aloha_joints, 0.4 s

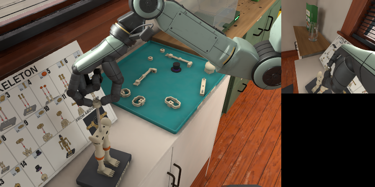R joints -25 10 112 23 -85 2, 503 334 253, -19 30 -94, 81 59 2, 8, tips 23 37 128, 24 72 131, 8 54 76, -14 51 67. Torso joints 748. Camera 165 718 694, 38 -68 -63, -87 -49 0
[-0.442, 0.178, 1.954, 0.404, -1.492, 0.030, 0.07, 0.023, 0.037, 0.128, 0.024, 0.072, 0.131, 0.008, 0.054, 0.076, -0.014, 0.051, 0.067, 0.748]

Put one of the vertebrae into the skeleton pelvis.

[-0.442, 0.142, 1.881, 0.409, -1.390, -0.013, 0.00, 0.023, 0.038, 0.127, 0.025, 0.068, 0.129, 0.008, 0.054, 0.076, -0.014, 0.051, 0.067, 0.748]
